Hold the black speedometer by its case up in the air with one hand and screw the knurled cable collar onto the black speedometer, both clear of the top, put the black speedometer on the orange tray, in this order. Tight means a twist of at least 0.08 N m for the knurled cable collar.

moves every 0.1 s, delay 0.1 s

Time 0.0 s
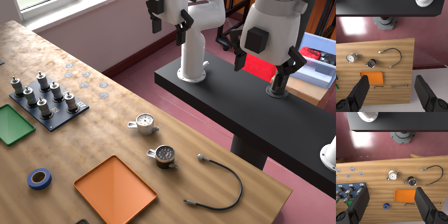C544 R497613439500600500571500430089e505569543 L546604379500600500571500430089e649562395

hold
R500502497501501499500 L499503500500494500500
R499506493502504498500 L497507501500484500493
R498512487503507497500 L494514502500472500500
R497516482503509496500 L492519503500461500494
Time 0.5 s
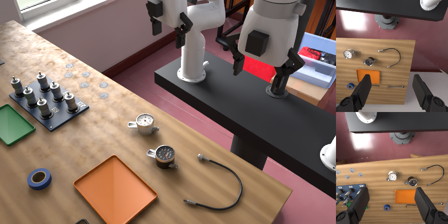C544 R497616436502600503567500426089e506567539 L545607380500600500585500447082e649562395

R497518479504511495500 L491522503500455500500
R498518478504511494500 L491522502500452500495
R498519479503511494500 L491522503500452500500
R497519479503511494500 L492522504500452501496
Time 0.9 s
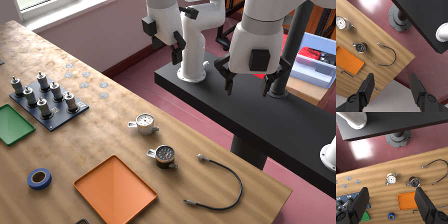C544 R496622428510599507556501417089e508564529 L542615380501600500600499504072e647561397

R497519480503511494500 L492523503500452501500
R498518479503511494500 L492523502500452500495
R498518480502512494500 L491523503500452500500
R498518480502512493500 L492522503500452501495
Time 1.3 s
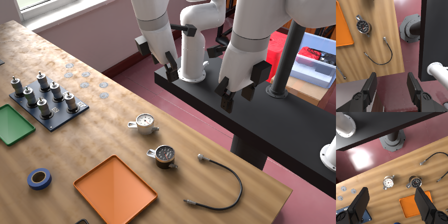C544 R495631418521597510540501408089e513561513 L538626382501600500568499574063e643561398

R498519481501511493500 L492522503500452501500
R497519480501511493500 L492523503500452500495
R498519481501511493500 L492522503500453500500
R498518481501511493500 L492521502499453500496
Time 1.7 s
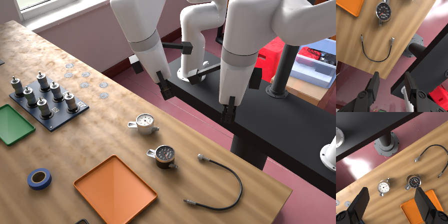C544 R494638411531595509527500404089e516562504 L535634383500600500513500599053e640561399

R498519482501511493500 L493523502500452500500
R498518482500512493500 L493523503500452501495
R499519482500511493500 L493522502500452501500
R498518483500511493500 L493522503500452500495
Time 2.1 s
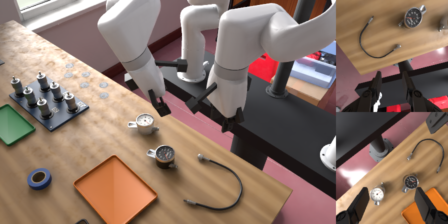C544 R494646403541591505510500401089e518564492 L532643384500600500446500584044e636561399

R498518483500511493500 L493522502500452500500
R499518484499512493500 L493522502499452500500
R498518484499511493500 L493522503499453500500
R498518485499511493500 L494522502500452500500
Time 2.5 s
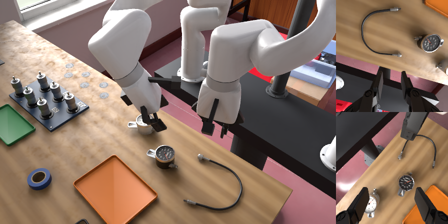C544 R493653396550587497494500400089e519568483 L528653385501600500404501529039e631561398

R499519485498511493500e501508484 L494522501500452501500
R499518486498512493500 L495523503500452501497
R499518487498512493500 L495523503500453501500
R498518488497512494500 L495522501500453500500
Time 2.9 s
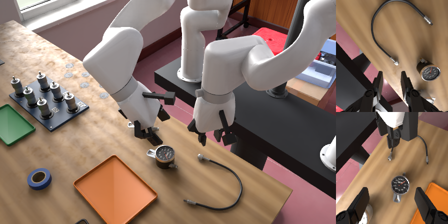C544 R493661390557581488478501402089e519571476 L526662385500600500408500461036e625562396

R499517490497510494500 L496519501500457500500
R500514493498508495500 L497516501500465500500
R500509495498506496500 L498511500499474501500
R500507497499505498500 L499509501500482500500
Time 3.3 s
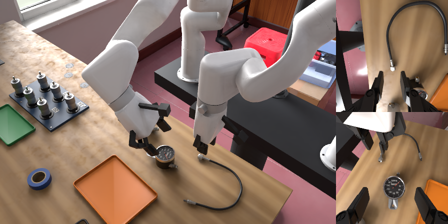C544 R493668385562575477464500407089e517574472 L524671386500600500448500415036e620563395

R499504499499503499500 L500505500500490500500
L500502500500496500500
hold
hold
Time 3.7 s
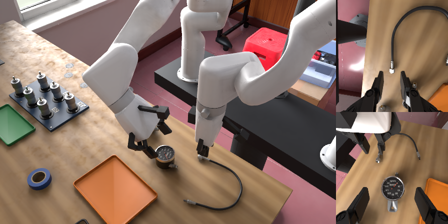C544 R493669385562574475462500407089e517574472 L524672386500600500456500410036e619564394

R501501500 L499501500
R504510498500501500500 L499511500500499501500
R507519495 L499522499
R509523495 L501525499
R507519496 L499520500
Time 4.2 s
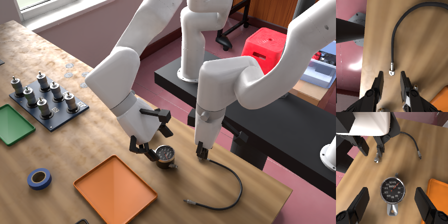C544 R494673384562574474461500408089e517575470 L524676386500600500457500410036e617564394

R505515498 L499514501
R504512498 L500511500
R502506499 L500505499
hold
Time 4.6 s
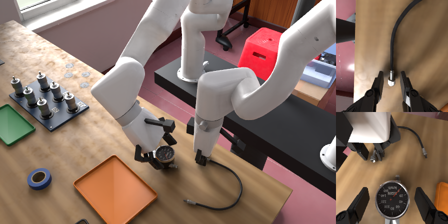C544 R497680383562574474461500408089e518577467 L524683386500600500457500410036e613566393

hold
R500500500500500500460 L500500500500499500465
R500500500500500500460
R500500500500500500460 L500500500500500500500
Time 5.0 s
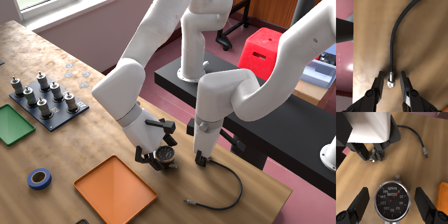C544 R497680383562574474461500408080e518578467 L524684386500600500458500409030e613566392

R500500500500500500460
R500500500500500500490
R500500500500500500490
R500499500500500500490 L500498500
R500492500 L500492500
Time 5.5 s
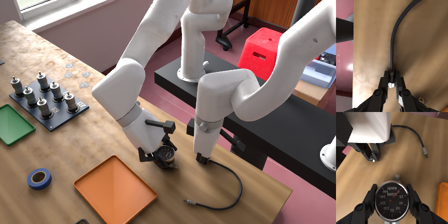C544 R497680383562574474461500408058e518578467 L524684386500600500458500409015e613566392

R500484500 L500484500
R499472499e504491511 L500475501
R499467500 L500468500
R496463499 L500464500
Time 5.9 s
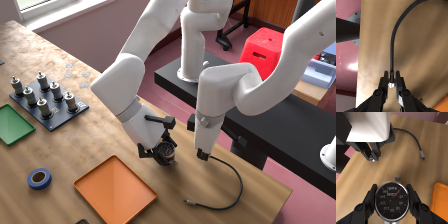C544 R497675383562574474461500408058e518575470 L524678386499600500458500409015e616564394

R493467500 L500467500
R495479500 L500480500
hold
R501500500
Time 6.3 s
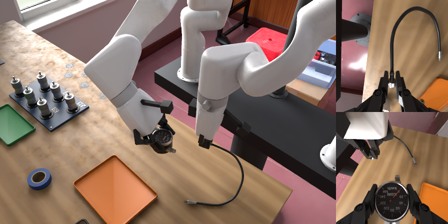C544 R495661383561575474461499408058e518572475 L524665386499600500458499409015e622563395

L500500500
hold
hold
R502494496504506497500 L497496492501505501500
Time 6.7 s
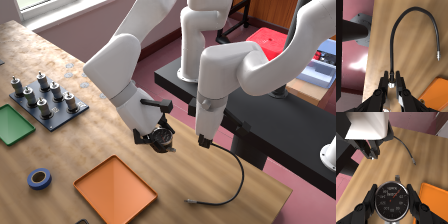C544 R495661383562574474461500408058e518572475 L524665386499600500458500409015e622563395

R504488493509512494500 L494492484503509503500
R505484490510514493500 L493489477505511504500
R505484491510514493500 L493489478505512504500
R505485492510514493500 L492488478504512505500
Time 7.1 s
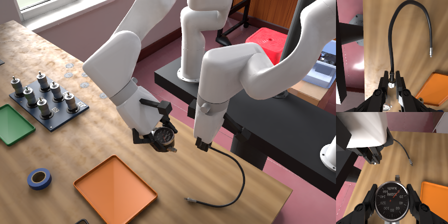C544 R496657380563573473449512415058e518572475 L522662380496600504448502415015e623563394

R506485491510515493500 L492489478504512504500
R506485491510515493500 L493490477505512504500
R505486491510514493500 L492489477505512504500
R505484491510514493500 L493488477505512504500
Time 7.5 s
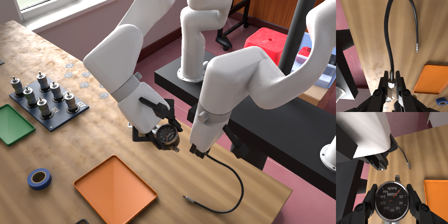C544 R499651376564571470433532433058e519571476 L519657370491599512432503427015e621563392

R505484491510514493500e505499500 L492489478504512504500
R505485491510514493500 L493489477504512504500
R505486492510514493500 L493489479505512505500
R505485491510515493500 L493489478505512505500
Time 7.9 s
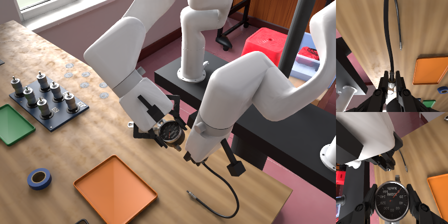C544 R501645373564569468426545451058e520571477 L516653361488597519421502439015e619564389

R505484491510515494500 L493489478505512504500
R505485491510514494500 L492488478505512504500
R505486492510514493500 L493489477505512504500
R505484491510514493500 L493489478505512504500
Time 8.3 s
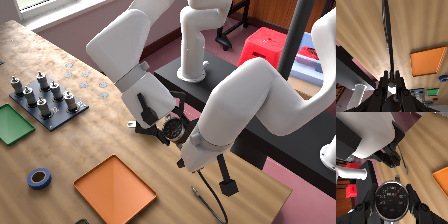C544 R503638369563569464423560479058e521570478 L513647351486595529410500456015e613567382

R505485491510514493500 L493489480504512504500
R506485491510514493500 L493489482504512504500
R505486492510514493500 L494490484505512504500e485511487
R504484491510515493500 L496491487505512504500
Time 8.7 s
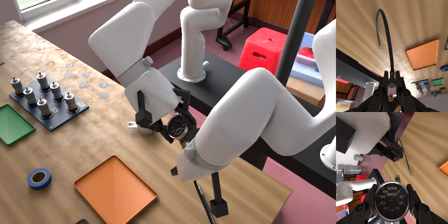C544 R505633366562568462427568501058e521570479 L511643343486592536405497470015e609570377

R504485491510515493500 L496490491505513504500
R505485491510514493500 L496487495504512504500
R505485491510514493500 L497486500504512504500
R505485492510514494500 L499486508504510503500
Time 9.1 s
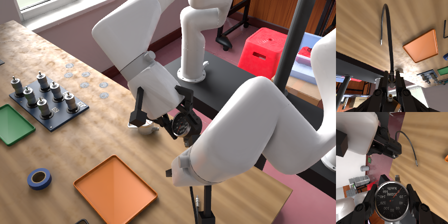C544 R508626361560568459438573530058e523569479 L509638339488588545401492489015e604575371

R504486492509513494500 L501489511503508503500
R503491495506508496500 L502494512503506502500
L501494510502504502500
L500497506501502500500
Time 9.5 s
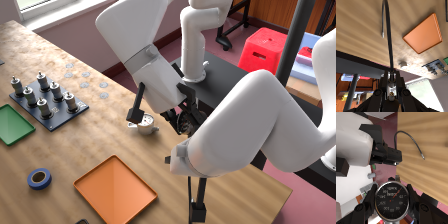C544 R509621359558569457449572547058e523570479 L509634343489586550401488500015e604575371

L500499502500501500500
hold
R500499500
R500499500
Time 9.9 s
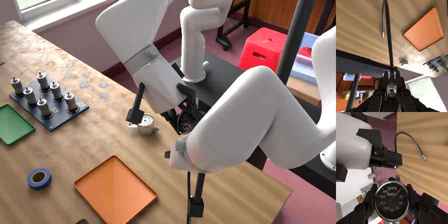C544 R509622359559569457449572547058e523570479 L509633344490586551401488502015e604575371

hold
L501499503
L501497507500501500500
L501496508499501500500
L500497507
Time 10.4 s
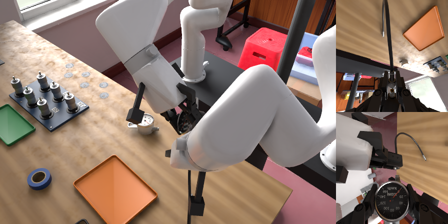C544 R509621359559569457449572547058e523570479 L509633345490586551401487502015e604575372

L501498504
L500499502
L500499501
hold
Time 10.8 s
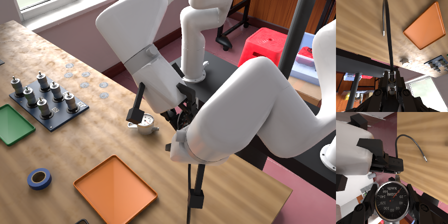C544 R509621359559569457449572546058e523570479 L510632348490586550401488502015e605574373

hold
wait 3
L501499501
L501499502
L500498502
